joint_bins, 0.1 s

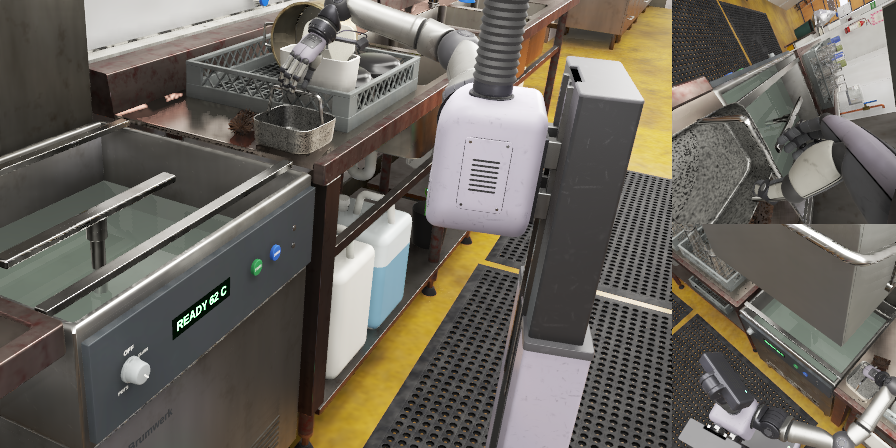R joints 153 83 37 73 -46 -83 -90, 450 -433 352, 28 0 -96, 28 96 8, 48, tips 13 9 105, 18 69 106, 3 69 106, -11 69 102. Torso joints 738. Camera 92 1183 828, 14 -89 -44, -98 -19 7

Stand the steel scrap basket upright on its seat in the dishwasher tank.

128 129 128 129 128 129 128 93 128 131 128 128 124 128 128 124 128 128 124 128 128
